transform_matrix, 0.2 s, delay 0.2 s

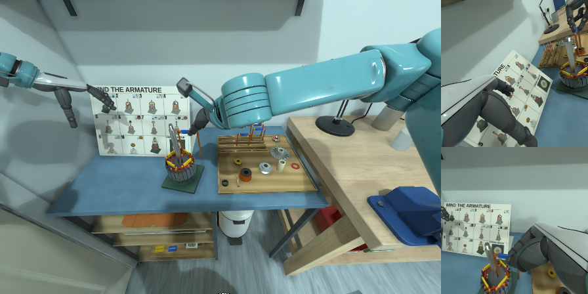R 523 -11 1064, 24 61 -75, 92 -39 -3, 0, tips 15 38 124, 16 53 126, 7 45 63. L 666 290 1067, -5 -14 -99, -68 73 -7, 96, tips 15 12 123, 21 -106 124, 4 -106 125. Base. Head -12 42. Camera 176 -17 1304, 73 -15 -67, -21 -98 0
right matrix: 0.312 0.919 0.241 0.523 0.684 -0.393 0.614 -0.011 0.659 -0.027 -0.751 1.064; gripper: 0.000; thumb: 0.015 0.038 0.124; index: 0.016 0.053 0.126; middle: 0.007 0.045 0.063
left matrix: -0.730 -0.682 -0.053 0.666 -0.670 0.728 -0.142 0.290 0.135 -0.068 -0.989 1.067; gripper: 0.096; thumb: 0.015 0.012 0.123; index: 0.021 -0.106 0.124; middle: 0.004 -0.106 0.125
base: 0.000 0.000 0.000
head: -0.209 0.734

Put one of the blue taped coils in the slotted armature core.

right matrix: 0.324 0.915 0.240 0.512 0.680 -0.401 0.613 0.042 0.658 -0.035 -0.752 1.047; thumb: 0.016 0.045 0.122; index: 0.018 0.045 0.122
left matrix: -0.730 -0.682 -0.053 0.667 -0.670 0.729 -0.142 0.290 0.135 -0.068 -0.988 1.067
